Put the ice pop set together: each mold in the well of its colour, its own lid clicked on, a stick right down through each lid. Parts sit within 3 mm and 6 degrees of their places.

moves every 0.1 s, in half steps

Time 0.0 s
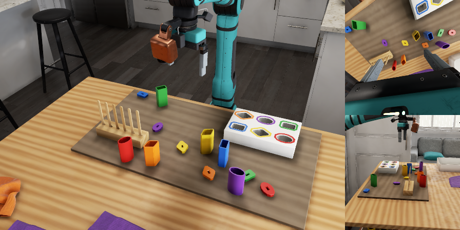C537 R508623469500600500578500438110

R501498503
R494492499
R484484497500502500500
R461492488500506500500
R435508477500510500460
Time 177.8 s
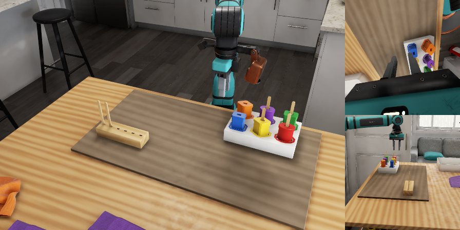C537 R535645470501600500544500590030

R345490524
R345494524501500503500
R345496524
R344498524
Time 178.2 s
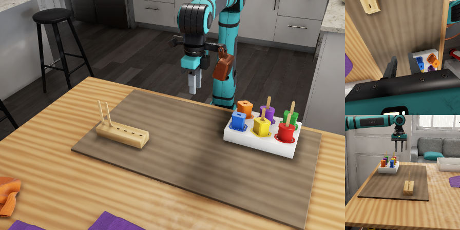C537 R512644473501600500544500590030

R345500524
R345504524
R346506523
R346510523
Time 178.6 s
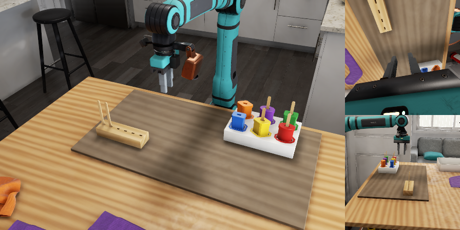C537 R489644477501600500544500590030

R346512523
R345516522
R345518524
R346524523
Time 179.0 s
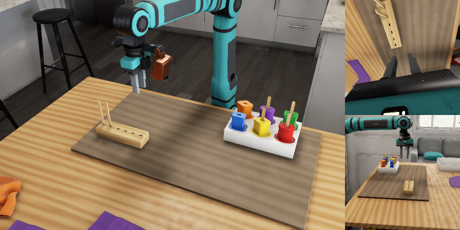C537 R466647480501600500544500590030

R351530523
R363538520
R382544518
R415544514
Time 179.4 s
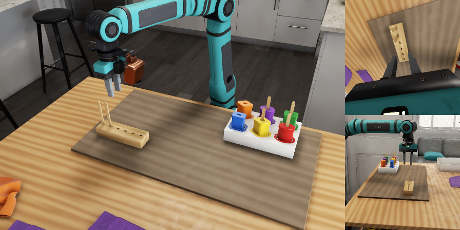C537 R447651483501600500544500590030

R445538508
R472528506
R487520503
hold
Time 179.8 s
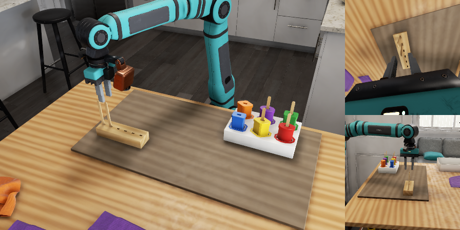C537 R438657484500600500544500590030

hold
R502502501
hold
hold
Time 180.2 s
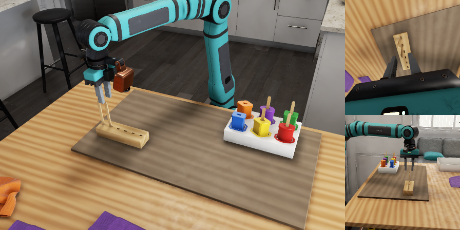C537 R438658484500600500544500590030

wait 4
R504496500
hold
hold
R504498500
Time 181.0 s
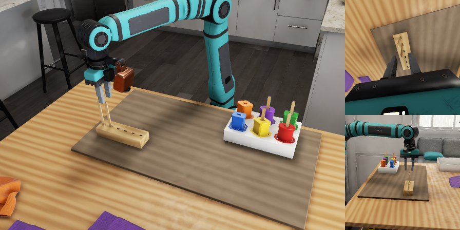C537 R438658484500600500544500590030

hold
hold
R503512499
R503526499
R503540499
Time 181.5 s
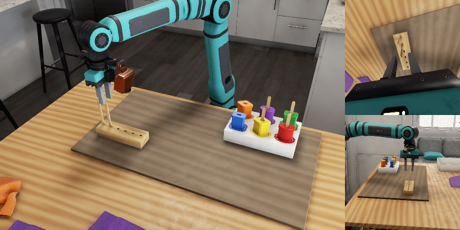C537 R438660484500600500544500590030

R502546501
R502542501
R504532502
R502520501
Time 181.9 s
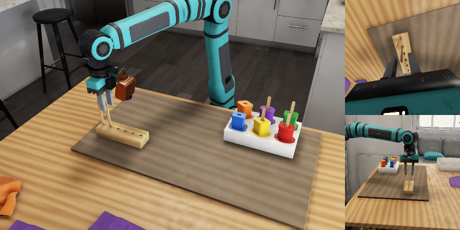C537 R438666484500600500544500590030

R502512501
R502506501
hold
hold
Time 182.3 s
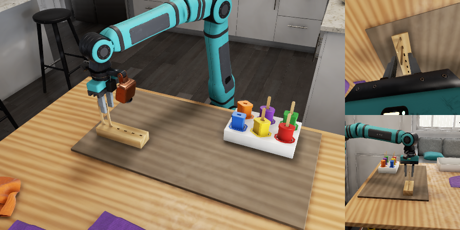C537 R438668484500600500544500590030

R502498501500500500470
hold
hold
hold
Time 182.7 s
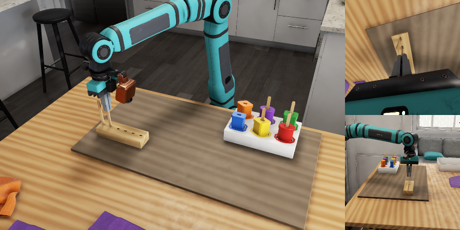C537 R438668484500600500544500590003

R502494501
R502480501
R504462502
R508440502
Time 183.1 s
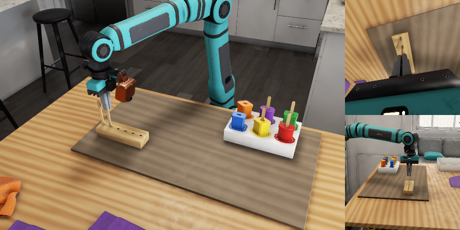C537 R438667484500600500544500590002

R517424502
R545414504
R580412506
R611418510
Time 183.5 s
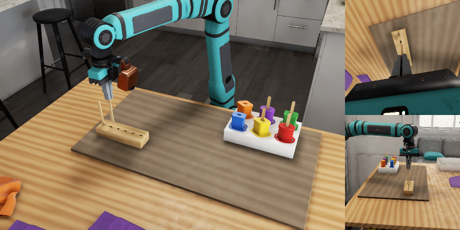C537 R443655484500600500544500590002

R631426511
R642438510
R647446510
R650454511
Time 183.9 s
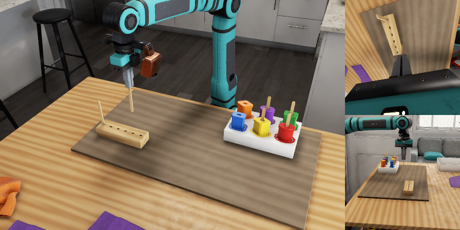C537 R463645485499600500544500590002

R652458512
R654462513
R654466513
R655470511
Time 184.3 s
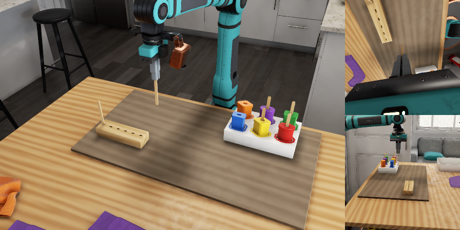C537 R483640486499600500544500590002

R655472511
R655476511
R655478511
R657482512
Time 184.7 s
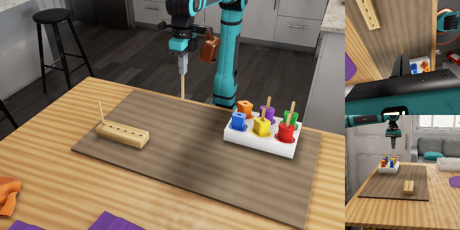C537 R509635487499600500544500590002

R657484512
R657488512499498497500
R657492512
R657498512
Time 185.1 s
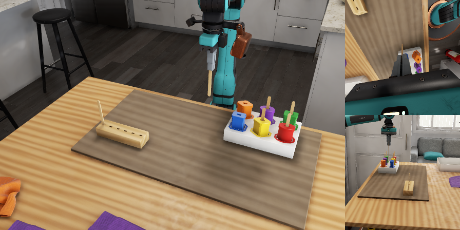C537 R532634489499600500544500590002

R654506513
R643516512
R626524511
R595530506
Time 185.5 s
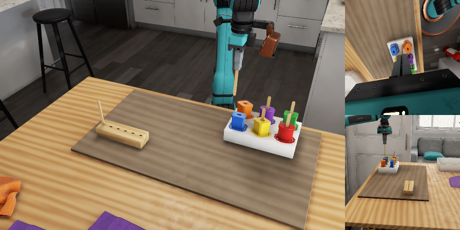C537 R554635490499600500544500590002

R564532505
R534526503
R516520503
R505510503500500500500
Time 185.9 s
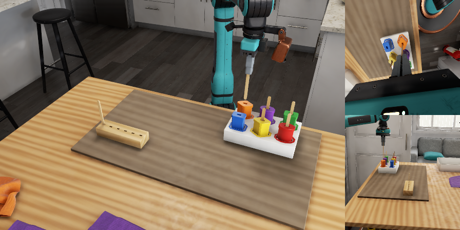C537 R562640490500600500544500590002

R504506502
R502502501
hold
hold
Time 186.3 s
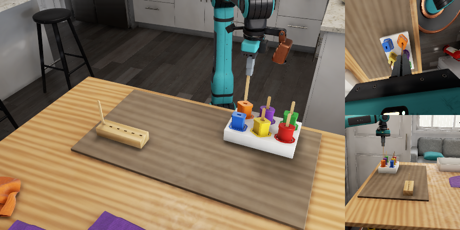C537 R562641490500600500544500590002

hold
hold
hold
R498498504
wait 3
R501498503
hold
hold
R504512502
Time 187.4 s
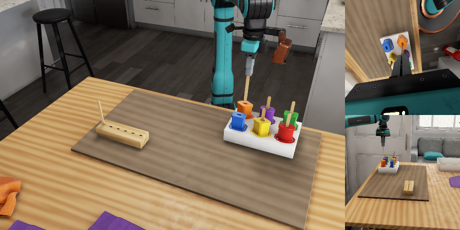C537 R562641490500600500544500590002

R504524502
R504530502
R503528504
R501528503
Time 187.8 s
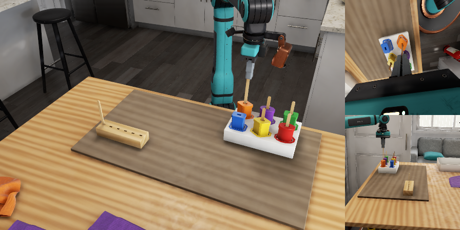C537 R562645490500600500544500590002

R501532503
R501552503
R502572501
R502588501
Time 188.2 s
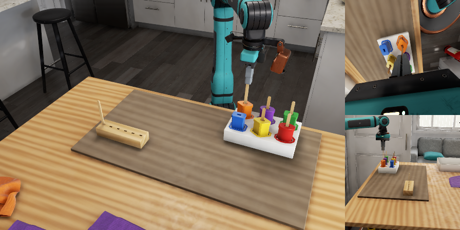C537 R562651490500600500544500590002

R502594501
R501586503
R501570503
R501550503
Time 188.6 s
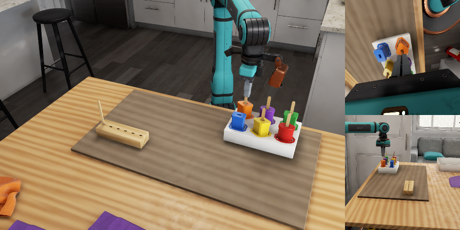C537 R562663490500600500544500590002

R501534503
hold
hold
hold
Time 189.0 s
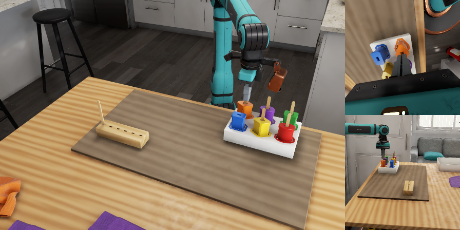C537 R562667491500600500544500590002

hold
R502508501500500500516
hold
hold
hold
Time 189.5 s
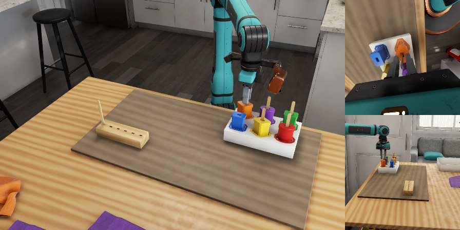C537 R562668490500600500544500590018

R501486503
R501468503
R496444503
R490418502
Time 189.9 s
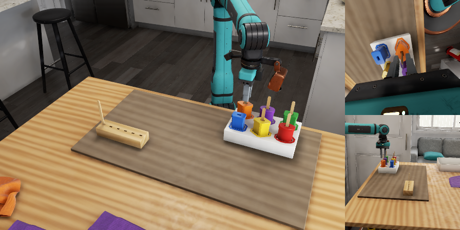C537 R562665490500600500544500590018

R466408501
R431410500
R394424497500500500512
R368440497
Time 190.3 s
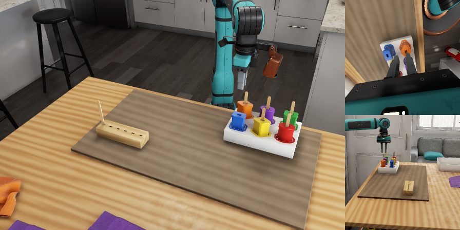C537 R554652490500600500544500590018

R352456497
R343468497
R341476498
R338482499
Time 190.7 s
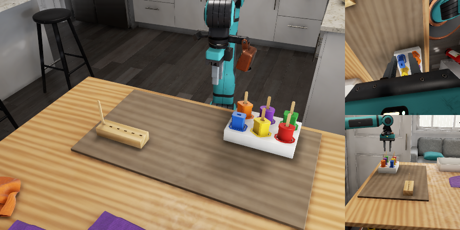C537 R535646489501600500544500590030

R338486499
R336490498
R336494498
R336498498
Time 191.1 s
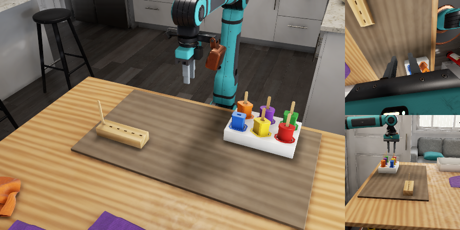C537 R508644489501600500544500590030

R336500498
R336504498
R336506498
R338510499
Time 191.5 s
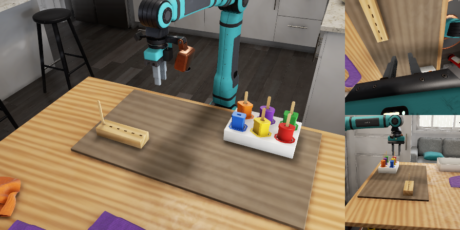C537 R484644488501600500544500590030

R339512497
R339516497
R339522497
R339526497
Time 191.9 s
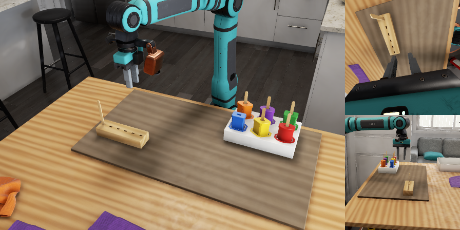C537 R459646488501600500544500590030

R345534498
R359542497
R385546499
R419544498
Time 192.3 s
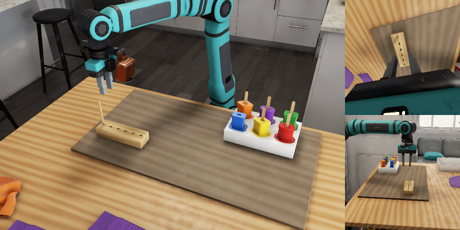C537 R437652488501600500544500590030

R451536500
R478526500
R493516501
R497510501
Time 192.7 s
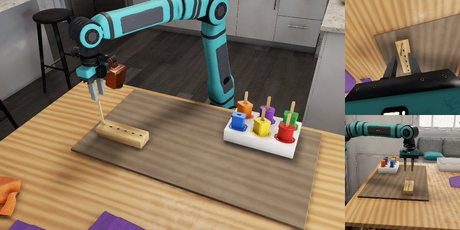C537 R431657488500600500544500590030

hold
hold
R502498501500502500500
hold
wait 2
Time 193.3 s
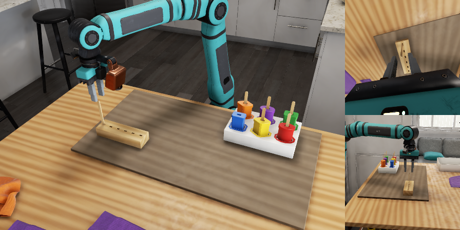C537 R431658488500600500544500590030

hold
hold
R504498500
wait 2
R503510499
R502526501
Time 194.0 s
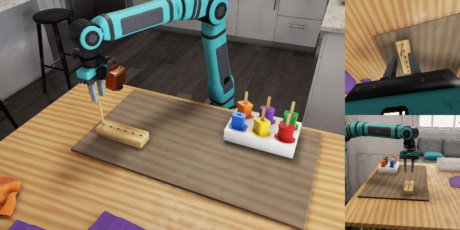C537 R431658487500600500544500590030

R502540501
R502548501
R502542501
R502532501
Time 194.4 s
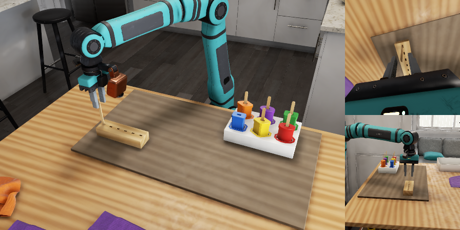C537 R431665487500600500544500590030

R502520501
R502512501
hold
hold
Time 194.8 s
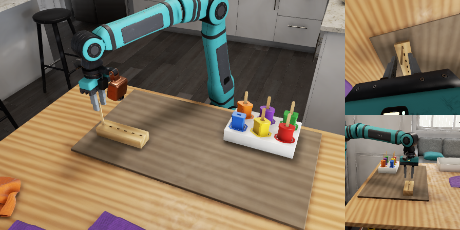C537 R431668487500600500544500590030

hold
R502498501500500500470
hold
hold
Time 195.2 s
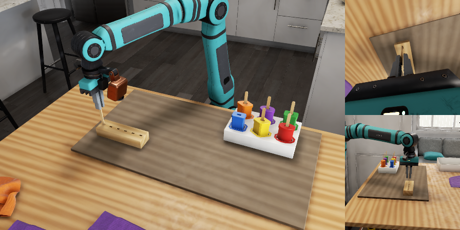C537 R431668487500600500544500590003

hold
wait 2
R502488501
R502472501
R506450501
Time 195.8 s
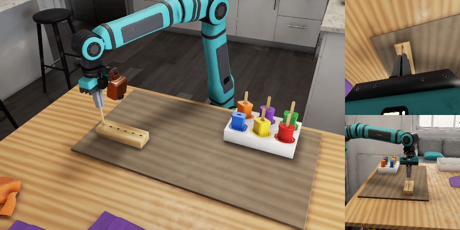C537 R431666487500600500544500590002

R511430501
R532418498
R563410495
R596414491
